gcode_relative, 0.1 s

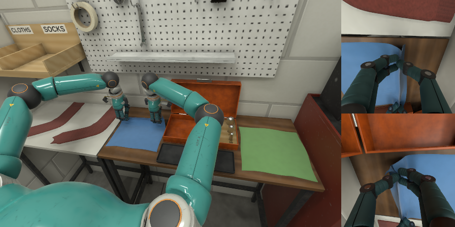R 623 -64 41, 14 0 -99, -99 7 -14, 0, tips 0 -6 142, 12 7 145, -12 7 144. L 625 112 43, 15 -1 -99, 99 -7 15, 0, tips 0 5 142, 12 -7 144, -12 -6 145. Base. Camera -34 -280 596, 77 18 -61, 17 -98 -7

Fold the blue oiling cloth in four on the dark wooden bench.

T1 G91 G1 X-6.5 Y0.7 Z4.8 A0.0 B-1.9 C0.0 S0.0
T1 M100 (thumb) 0.0 1.4 0.2
T2 G91 G1 X-5.5 Y0.7 Z5.1 A-0.2 B-1.9 C0.0 S0.0
